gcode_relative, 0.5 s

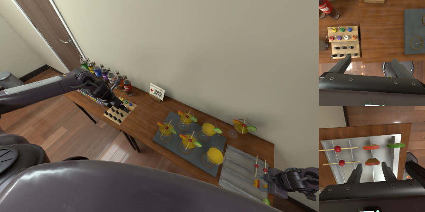R 274 -510 79, 0 0 -100, -96 27 0, 52. L 473 342 243, 27 -13 -96, -43 -90 0, 110. Base. Camera 125 16 822, 57 14 -81, 23 -97 0

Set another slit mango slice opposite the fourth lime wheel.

T1 G91 G1 X-1.7 Y2.3 Z-23.5 A0.6 B-0.3 C-0.6 S51.8
